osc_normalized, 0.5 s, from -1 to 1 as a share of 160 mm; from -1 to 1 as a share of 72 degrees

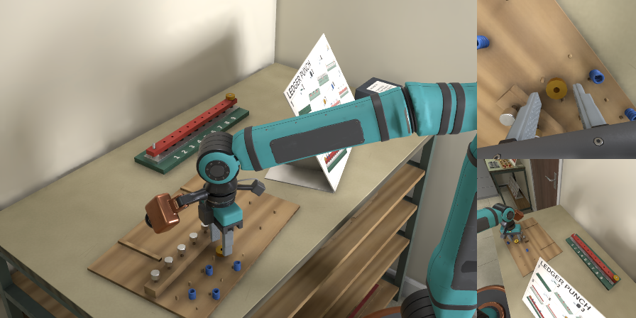R 471 306 44, 0 0 -100, -94 35 0, 44. Base. Camera -143 1001 878, 53 -65 -55, -78 -63 0

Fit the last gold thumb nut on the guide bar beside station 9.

[0.002, -0.004, -0.090, 0.000, 0.000, 0.000, 0.19, 0.000, 0.000, 0.000]
